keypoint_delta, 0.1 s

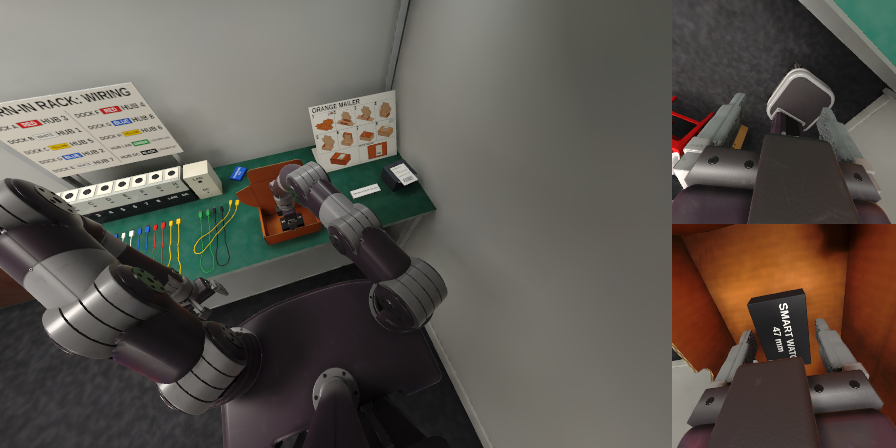R -188 832 500, 1 100 0, -32 0 95, 76. L -404 745 142, 0 100 0, 74 0 67, 94. Base. Camera 1654, 0 86 50, 100 0 0

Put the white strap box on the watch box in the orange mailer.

R500491500 L500500500 B500500500
